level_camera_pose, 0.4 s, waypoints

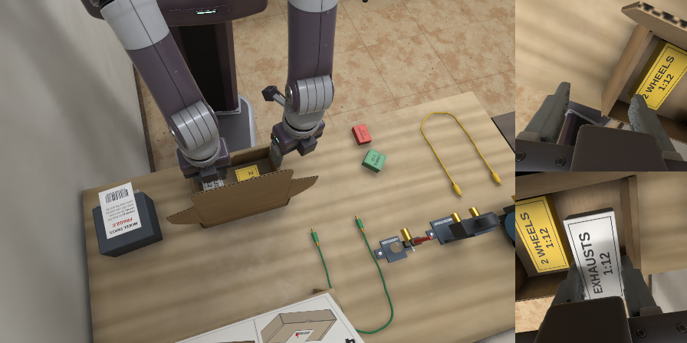R -97 616 233, -1 100 0, -96 -1 -29, 44. L 87 605 286, 0 100 -1, -88 -1 -48, 70. Base. Camera 729, 1 93 37, 100 -2 0
R476654308499600500404499471044 L522651321500600499412499452070 B500500500

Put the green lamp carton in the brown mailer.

R480654309500600500404500471034 L546654328500600500425500433070
